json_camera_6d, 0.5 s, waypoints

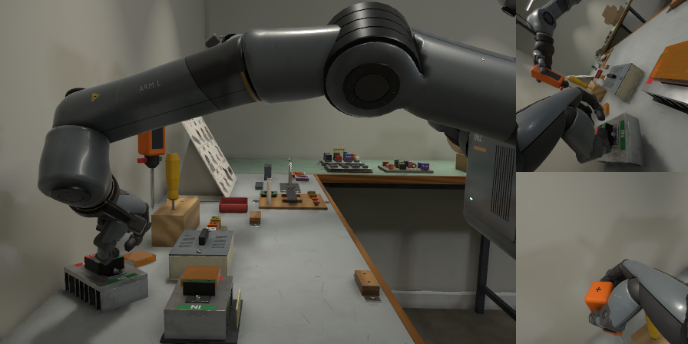R -218 -109 917, -58 66 -48, -71 -13 69, 36, tips 16 17 124, 25 69 125, 6 69 124, -15 70 121. L -215 123 715, -27 84 47, -32 39 -87, 4, tips 17 -32 108, 25 -61 109, 6 -44 75, -13 -40 66. Base. Camera 1160, 1 -99 -15
{"right": {"position": [-0.218, -0.109, 0.917], "rotation": [-0.393, -0.745, -0.539, -0.710, -0.126, 0.693], "gripper": 0.036, "thumb": [0.016, 0.017, 0.124], "index": [0.025, 0.069, 0.125], "middle": [0.006, 0.069, 0.124], "ring": [-0.015, 0.070, 0.121]}, "left": {"position": [-0.215, 0.123, 0.715], "rotation": [0.909, 0.383, -0.163, -0.318, 0.387, -0.866], "gripper": 0.004, "thumb": [0.017, -0.032, 0.108], "index": [0.025, -0.061, 0.109], "middle": [0.006, -0.044, 0.075], "ring": [-0.013, -0.040, 0.066]}, "base": [0.000, 0.000, 0.000]}

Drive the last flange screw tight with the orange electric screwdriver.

{"right": {"position": [-0.217, -0.111, 0.916], "rotation": [-0.393, -0.745, -0.539, -0.710, -0.126, 0.693], "gripper": 0.021, "thumb": [0.021, 0.057, 0.111], "index": [0.024, 0.049, 0.118], "middle": [0.006, 0.055, 0.119], "ring": [-0.017, 0.066, 0.120]}, "left": {"position": [-0.200, 0.111, 0.715], "rotation": [0.986, 0.070, 0.154, 0.115, 0.387, -0.915], "gripper": 0.004, "thumb": [0.017, -0.032, 0.108], "index": [0.025, -0.061, 0.109], "middle": [0.006, -0.044, 0.074], "ring": [-0.013, -0.040, 0.066]}, "base": [0.000, 0.000, 0.000]}
